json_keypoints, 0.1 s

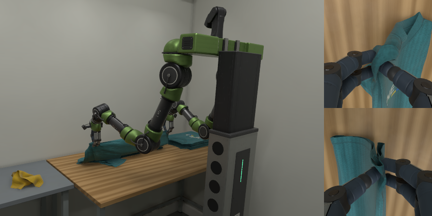R 625 -266 953, 9 1 -100, -99 -12 -9, 0, tips 0 -4 145, 12 12 146, -12 12 146. L 615 343 955, 9 -1 -100, 99 -12 9, 0, tips 0 7 145, 12 -10 147, -12 -10 146. Base. Camera -807 1124 1449, 72 -67 -16, -67 -74 5
{"right": {"points": [613.2, -266.7, 1072.5, 634.4, -264.4, 954.0, 614.6, -266.8, 952.1], "thumb": [0.0, -3.6, 145.4], "index": [11.5, 11.9, 146.4], "middle": [-11.5, 12.0, 146.3]}, "left": {"points": [603.3, 344.3, 1074.6, 624.5, 341.8, 956.1, 604.7, 344.3, 954.2], "thumb": [0.0, 7.0, 145.1], "index": [11.5, -10.3, 146.8], "middle": [-11.5, -10.1, 146.0]}, "base": [0.0, 0.0, 0.000]}

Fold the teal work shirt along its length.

{"right": {"points": [608.9, -267.1, 1073.9, 630.0, -265.0, 955.4, 610.2, -267.4, 953.5], "thumb": [0.0, 27.4, 123.9], "index": [11.5, -12.8, 133.8], "middle": [-11.5, -12.6, 133.8]}, "left": {"points": [594.9, 344.4, 1077.8, 616.0, 342.0, 959.3, 596.2, 344.5, 957.4], "thumb": [0.0, -24.3, 124.5], "index": [11.5, 16.1, 132.9], "middle": [-11.5, 13.5, 133.8]}}
